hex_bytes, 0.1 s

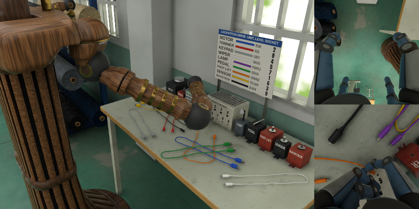R 272 813 1387, 28 94 21, 74 -35 57, 0, tips 0 33 125, 9 -2 163, 0 -30 67, -9 -2 163. L -582 478 1860, 0 100 0, 99 0 -14, 195, tips 0 110 179, 110 0 179, 0 -110 179, -110 0 179. Base. Camera 1640, -1 45 89, 100 2 0

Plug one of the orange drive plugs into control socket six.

7FB82A80F80F803801FFF800800800800800800800800800800800800800800800800800800000800800800800800800800800800800800800800800800
